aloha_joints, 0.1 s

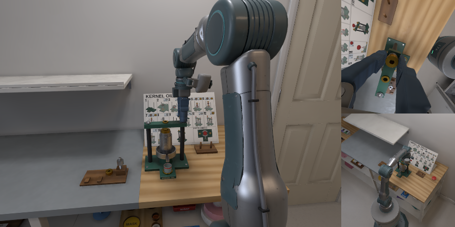R joints -6 11 94 0 75 -87, 519 53 230, 0 0 -100, -100 -6 0, 29. Torso joints 71. Base. Camera -180 167 515, 93 -8 -35, -9 -100 -1
[-0.111, 0.192, 1.638, -0.005, 1.308, -1.516, 0.32, 0.071, 0.000, 0.000, 0.000]

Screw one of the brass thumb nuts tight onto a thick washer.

[-0.123, 0.193, 1.634, 0.000, 1.303, -0.965, 0.21, 0.071, 0.000, 0.000, 0.000]
